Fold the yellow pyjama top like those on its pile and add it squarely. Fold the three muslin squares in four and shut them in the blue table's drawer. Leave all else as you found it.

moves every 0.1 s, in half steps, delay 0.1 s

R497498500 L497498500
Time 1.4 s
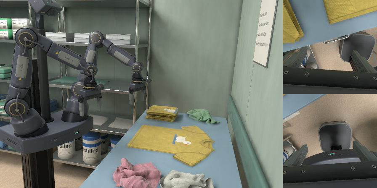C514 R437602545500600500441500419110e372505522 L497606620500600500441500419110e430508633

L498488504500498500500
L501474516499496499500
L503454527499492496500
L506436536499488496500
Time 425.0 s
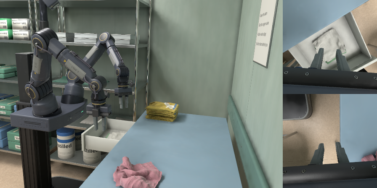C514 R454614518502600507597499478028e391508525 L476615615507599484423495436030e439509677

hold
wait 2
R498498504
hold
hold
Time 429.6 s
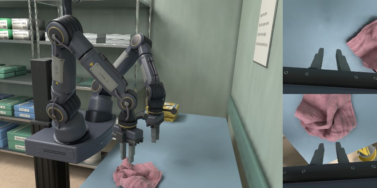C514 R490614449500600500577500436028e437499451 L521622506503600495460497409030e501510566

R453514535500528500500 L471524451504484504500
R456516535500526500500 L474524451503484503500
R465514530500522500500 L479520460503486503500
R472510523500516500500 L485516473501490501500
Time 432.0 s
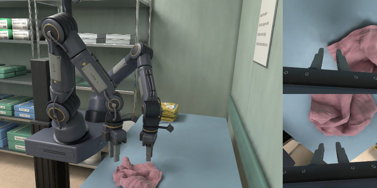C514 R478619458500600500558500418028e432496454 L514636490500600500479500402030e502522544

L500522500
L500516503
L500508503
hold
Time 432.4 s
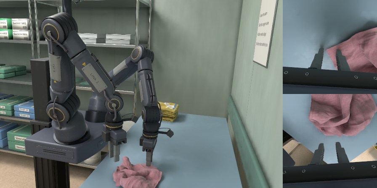C514 R478619458500600500558500418028e432496454 L515642490500600500479500402030e503525542

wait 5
L497498500
hold
hold
hold
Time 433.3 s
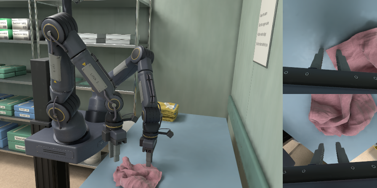C514 R478619458500600500558500418028e432496454 L515642490500600500479500402030e503525541

L497498500499498499500
L499498496
L499496493
L497496494
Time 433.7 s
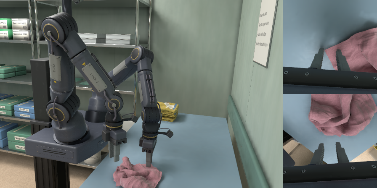C514 R478619458500600500558500418028e432496454 L515642489500600500480500402030e502525541

L497498497
hold
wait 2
L499500501
L499502501
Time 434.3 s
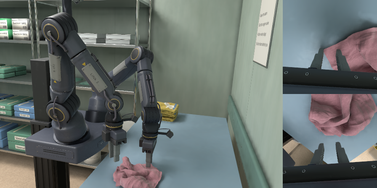C514 R478619458500600500558500418028e432496454 L514642488500600500480500402030e502525540

L499504501
L499504501
L500504503
L500506503
hold
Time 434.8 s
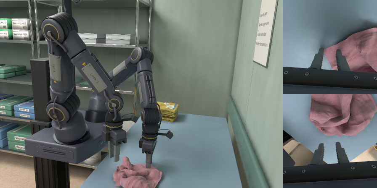C514 R478619458500600500558500418028e432496454 L514643488500600500480500402030e502526540

hold
L500504503500500500492
hold
hold
hold
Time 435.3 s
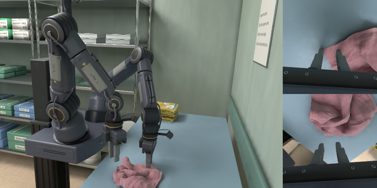C514 R478619458500600500558500418028e433496454 L514643488500600499480500402022e502526540

L497502503
hold
L498504504500500500493
hold
hold
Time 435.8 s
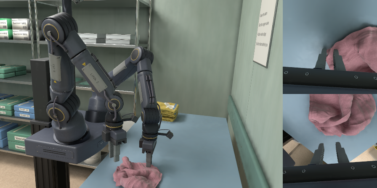C514 R478619458500600500558500418028e433496454 L514643488501600499480499402015e502526540

hold
L498504504500500500494
hold
L498504504501500501497
hold
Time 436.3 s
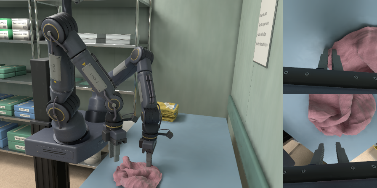C514 R478619458500600500558500418028e433496454 L514643488501600499480499402009e502526540

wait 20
L498506504
hold
L498504504
hold
hold
hold
hold
hold
hold
hold
hold
hold
hold
L498506504
hold
L498504504
hold
hold
hold
hold
hold
hold
hold
hold
hold
L498506504
hold
L498504504
hold
hold
hold
hold
hold
hold
hold
hold
hold
hold
R500496500 L500492506497500500500
R501494499 L500478508494502500500
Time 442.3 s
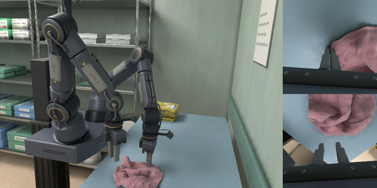C514 R478619458500600500558500418028e432496454 L514642488500600499480499402003e502525541

R504492499 L502460511491504502500
R507490496 L505448517490504504500
R510488496 L505444520487504504500
R512488495500500500503 L505446523487504504500
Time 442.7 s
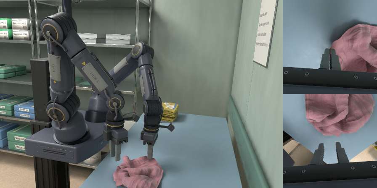C514 R480617457500600500557500418028e432496454 L515634491498600493477492403003e503521548

R513490493 L505450526487504504500
R514492492 L506454527489504502500
R517490492500498500500 L507458529489506502500
R521490494 L509458533490508501500
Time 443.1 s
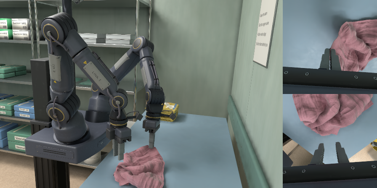C514 R483615455500600500558500418031e432496454 L517623496496599483474483405003e503514561

R530490494500496500500 L511456539490508501500
R533490494 L510458540490508501500
R537490496500496500500 L511462544490506501500
R540490499500496500500 L511464547490506501500
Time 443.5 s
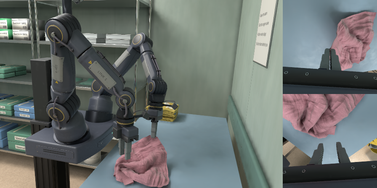C514 R490613453500600500559500420031e436497453 L519614504494597476469475408003e502510575

R540492502500496500500 L511470550490508501500
R541494503500496500500 L512474551490508501500
R538496506499496499500 L511484550493508501500
R535496506499496499500 L511490550493508501500
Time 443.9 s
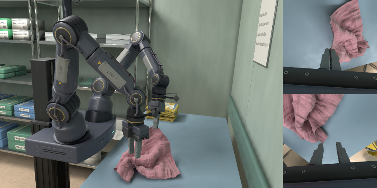C514 R499612454499600500562501422031e442499453 L522608515492595469464468412003e499507590

R535498508500496500500 L509496551493506498500
R536498513500496500500 L509502551493504498500
R539498516 L508506553494506500500
R542500519500496500500 L509508554497506500500e496510542
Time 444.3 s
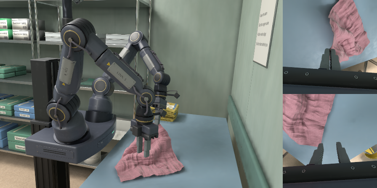C514 R507612456499600500564500423031e448501453 L524608526491593464460464416003e496507600

R542500521500496500500 L508512555497506500500e494510541
R542498524500496500500 L509514557496506498500e493508539
R537498525 L508512553496506498500
R536500527499496499500 L506514554494506500500
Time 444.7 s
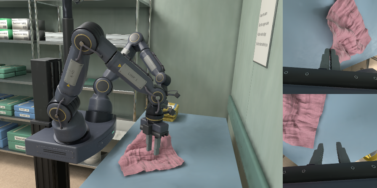C514 R517611461499600500566501425031e456503454 L526610538490592462456462419003e494509609

R533500530 L508514553494506500500
R530498532501496499500 L509516554496506498500
R526500534 L509516551496504498500
R523502533500498500500 L508518550496504498500
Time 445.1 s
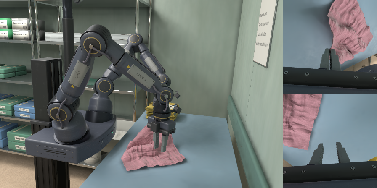C514 R524612467500600500568500427031e462505457 L528614550489591459452459422002e492511616

R523502533 L509520548497504497500
R523502533500498500500 L509524548499504499500
R523504531 L509526548499506499500
R521506532500498500500 L508526547496506498500
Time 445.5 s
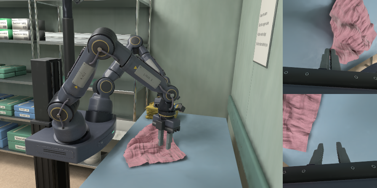C514 R529612475499600500569501428031e467507460 L531619560489590457449458425002e492514622

R523506533 L509530548496504498500
R523504533500498497500 L510530546499504499500
R517504528 L507524534499504499500
R512502519500498500500 L503516524
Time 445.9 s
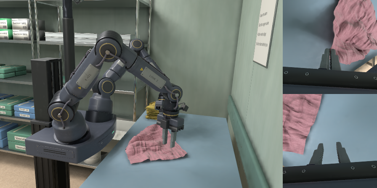C514 R535614483500600500570500429031e473510465 L533626571488589455446456428002e493519629

L501508513
R499500501 L500502503500500500500
hold
hold
R499498499
